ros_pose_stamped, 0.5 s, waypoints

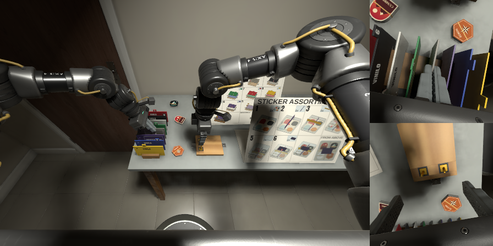R 496 -66 115, 6 4 -100, -100 -4 -6, 99. L 528 151 98, 0 -42 -91, -100 -1 0, 2. Base. Head 0 50. Camera 128 1 618, 64 0 -77, 0 -100 0
right_pose: {position: {x: 0.4963, y: -0.0656, z: 0.1147}, orientation: {x: -0.720, y: 0.693, z: -0.009, w: 0.034}}
right_gripper: {position: 0.0990}
left_pose: {position: {x: 0.5282, y: 0.1508, z: 0.0984}, orientation: {x: 0.692, y: -0.688, z: 0.153, w: 0.153}}
left_gripper: {position: 0.0019}
base: {forward: 0.0000, left: 0.0000, turn_left: 0.000}
head: {pan: 0.002, tilt: 0.872}

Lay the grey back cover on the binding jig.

right_pose: {position: {x: 0.4805, y: -0.0161, z: 0.1693}, orientation: {x: -0.763, y: 0.617, z: -0.064, w: 0.180}}
left_pose: {position: {x: 0.5309, y: 0.1352, z: 0.1854}, orientation: {x: 0.724, y: -0.648, z: 0.133, w: 0.197}}
left_gripper: {position: 0.0000}
